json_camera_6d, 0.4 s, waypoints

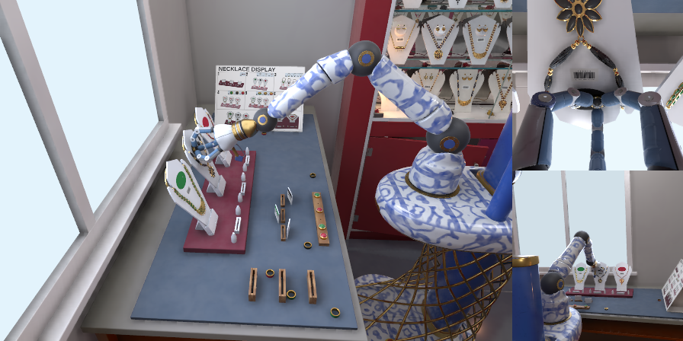R -198 -69 1089, -90 34 28, -26 10 -96, 16, tips 0 -16 133, 14 7 133, -14 8 133. Base. Camera 1602, -1 -84 -55
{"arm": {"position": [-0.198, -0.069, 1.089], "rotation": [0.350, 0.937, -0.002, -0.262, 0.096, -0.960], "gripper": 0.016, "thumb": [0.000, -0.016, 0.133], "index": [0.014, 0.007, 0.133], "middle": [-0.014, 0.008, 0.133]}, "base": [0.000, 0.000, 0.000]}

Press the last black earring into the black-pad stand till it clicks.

{"arm": {"position": [-0.197, -0.069, 1.089], "rotation": [0.349, 0.937, -0.002, -0.262, 0.095, -0.960], "gripper": 0.018, "thumb": [0.000, -0.018, 0.133], "index": [0.015, 0.007, 0.133], "middle": [-0.016, 0.008, 0.133]}, "base": [0.000, 0.000, 0.000]}
